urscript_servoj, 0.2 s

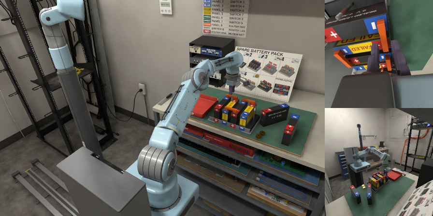R joints -12 64 -36 41 1 98 -130, 759 12 155, 0 -1 -100, 100 -1 0, 22. Torso joints 581. Base. Camera -372 -425 836, 64 55 -54, 60 -79 -9
servoj([-0.2033, 1.1180, -0.6198, 0.7084, 0.0247, 1.7110, -2.2751])
rq_move(178)
set_torso([0.581])
set_base([0.000, 0.000, 0.0000])

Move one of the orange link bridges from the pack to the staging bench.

servoj([-0.2058, 1.1273, -0.6113, 0.7354, 0.0431, 1.6651, -2.2627])
